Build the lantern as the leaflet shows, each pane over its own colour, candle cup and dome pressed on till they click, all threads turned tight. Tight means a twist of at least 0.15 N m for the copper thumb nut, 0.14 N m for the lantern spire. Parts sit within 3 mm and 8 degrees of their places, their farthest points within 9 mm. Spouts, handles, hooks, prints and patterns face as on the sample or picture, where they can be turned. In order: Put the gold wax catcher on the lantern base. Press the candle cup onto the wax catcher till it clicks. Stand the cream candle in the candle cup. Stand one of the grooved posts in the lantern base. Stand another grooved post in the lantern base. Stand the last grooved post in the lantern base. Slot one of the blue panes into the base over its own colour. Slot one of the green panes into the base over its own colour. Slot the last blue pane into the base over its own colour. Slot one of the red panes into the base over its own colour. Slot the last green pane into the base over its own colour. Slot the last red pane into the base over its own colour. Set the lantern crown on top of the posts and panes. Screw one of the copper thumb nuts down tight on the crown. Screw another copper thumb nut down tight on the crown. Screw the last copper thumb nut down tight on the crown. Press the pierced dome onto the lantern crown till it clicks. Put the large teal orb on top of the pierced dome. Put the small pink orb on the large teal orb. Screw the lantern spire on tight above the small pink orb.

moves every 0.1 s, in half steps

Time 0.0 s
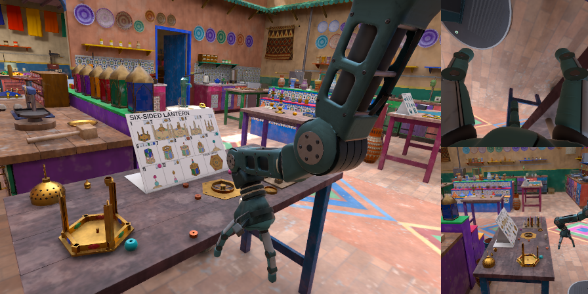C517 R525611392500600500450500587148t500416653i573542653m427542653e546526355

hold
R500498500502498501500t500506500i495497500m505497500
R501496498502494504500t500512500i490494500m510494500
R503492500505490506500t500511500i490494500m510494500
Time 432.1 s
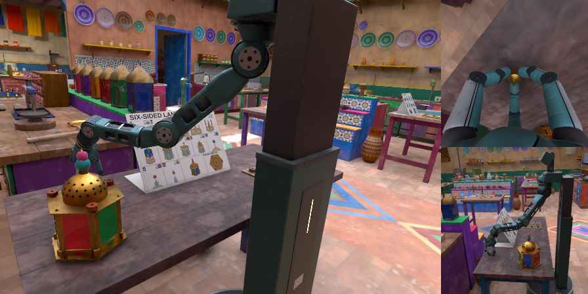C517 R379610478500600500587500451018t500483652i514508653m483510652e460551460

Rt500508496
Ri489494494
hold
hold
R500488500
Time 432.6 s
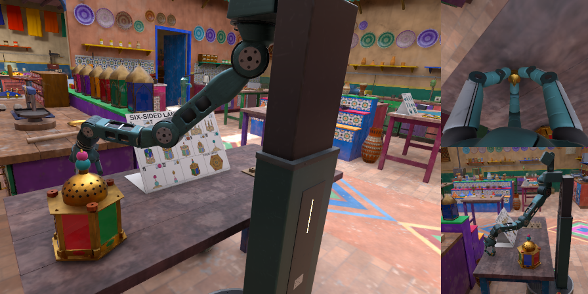C517 R379610478500600500587500451018t500483652i514508652m483510652e460551460

R500472497500498500500
R496448490500496500500
R496428480500494500500
R493412471500492500500
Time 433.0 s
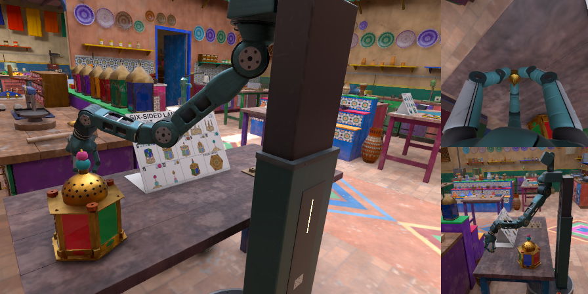C517 R378598475500600500588501453018t500483652i514508652m483510652e459551459

R492406464499490499500
R490402461499490499500
R491404460500490500500
R492404461500490500500
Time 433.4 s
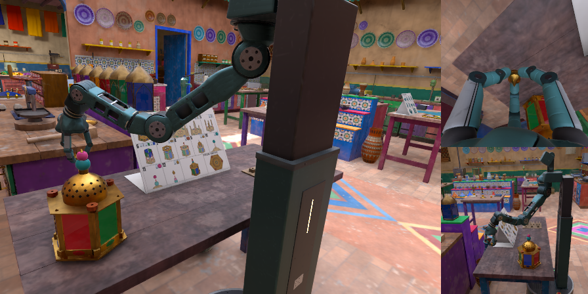C517 R376578467499600500592501460018t500483652i514508652m483510652e455546456

R492402461500490500500
R491402463499490499500
R490402461499492499500
R490404461501492499500
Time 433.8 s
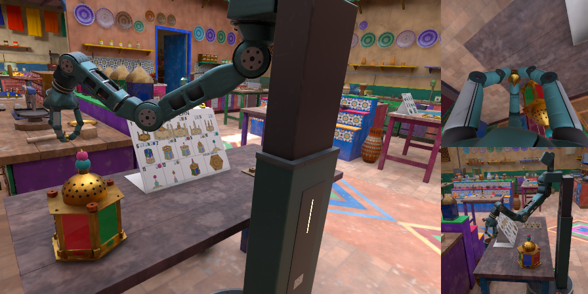C517 R375560460500600500594500466018t500483652i514508652m483510652e448536453

R492404461501490499500
R494410463500490500500
R493422468500492500500
R494444478
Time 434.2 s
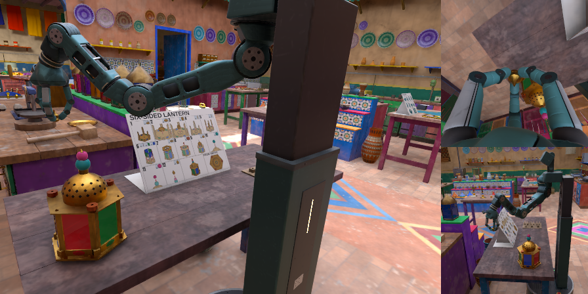C517 R373539451500600501596500473018t500483652i514508652m483510652e442524449

R497464487499498499500
R499482496
hold
R500500500
hold
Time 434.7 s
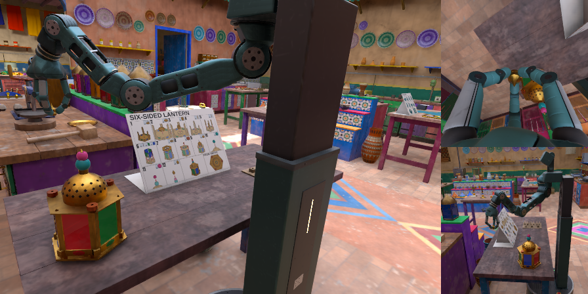C517 R373536451501600500596499473018t500483652i514508652m483510652e440520448

hold
hold
B497500500
B488500500
B476500500
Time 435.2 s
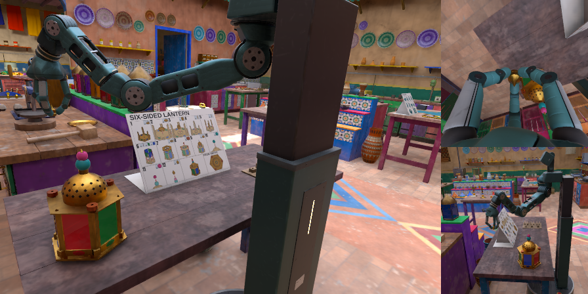C517 R373537450501600500596499473018t500483652i514508652m483510652e441520447

B464500500
B453500500
B444500500
R503496497501500501500 B438500500
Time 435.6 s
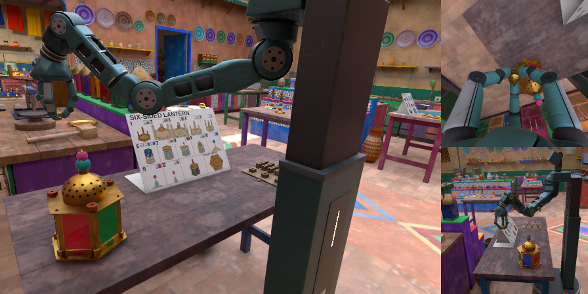C517 R386536435501600500596499473018t500483652i514508652m483510652e454520433

B435500499
B435500499
B437500499
B442500500
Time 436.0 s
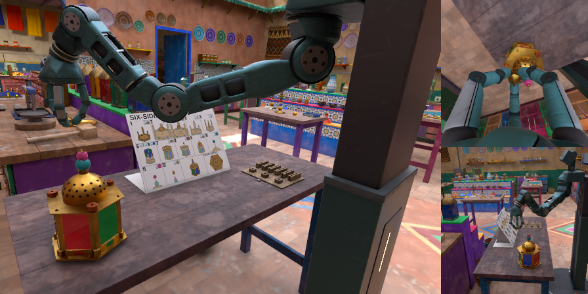C517 R405536415500600500596500473018t500483652i514508652m483510652e473520413

B449500500
B459500500
B470500500
B482500500
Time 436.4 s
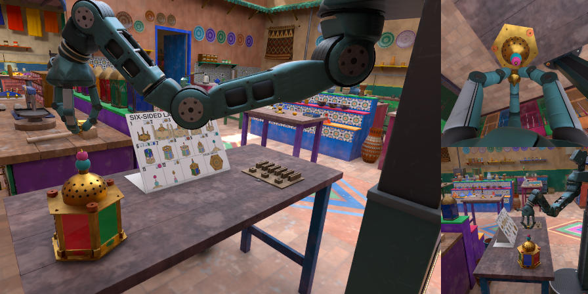C517 R418536401500600501596500473018t500483652i514508652m483510652e485521399

hold
hold
hold
hold
